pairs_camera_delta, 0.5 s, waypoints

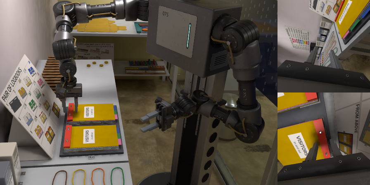R -311 76 1397, -4 89 46, -99 3 -15, 40. L 21 123 1182, -82 31 -48, 3 86 50, 40. Base. Camera 1616, 5 -89 -46

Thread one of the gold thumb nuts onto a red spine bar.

R: position x=+2 y=-40 z=-9 rotation rx=-0.1 ry=+0.4 rz=+0.3 | L: position x=+0 y=+0 z=+0 rotation rx=-0.1 ry=-0.3 rz=+0.2 | base forward=+0 left=+0 turn_left=+0.0
